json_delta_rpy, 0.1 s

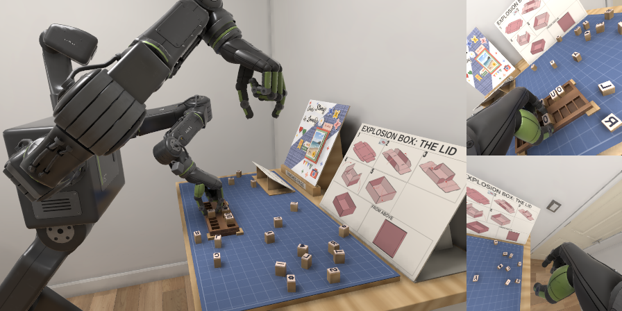R 486 -244 376, -1 0 -100, 94 -34 -1, 21, tips 15 22 124, 16 72 125, 6 44 74, -10 40 66, -22 39 60. L 365 38 55, 1 1 -100, -99 -14 -1, 11, tips 15 -28 124, 15 -63 126, 6 -43 71, -10 -41 63, -22 -40 57. Base. Camera 386 -859 456, 6 96 -26, 99 -8 -7

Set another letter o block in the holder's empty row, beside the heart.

{"left": {"position": {"x": -1.4, "y": -1.3, "z": 6.7}, "rotation": {"roll": 0.1, "pitch": 0.1, "yaw": -1.0}, "grip": 0.22, "thumb": {"thumb_x": 0.0, "thumb_y": 5.6, "thumb_z": -0.3}, "index": {"index_x": 0.1, "index_y": -6.3, "index_z": -0.3}, "middle": {"middle_x": 0.1, "middle_y": -0.2, "middle_z": 1.5}}}
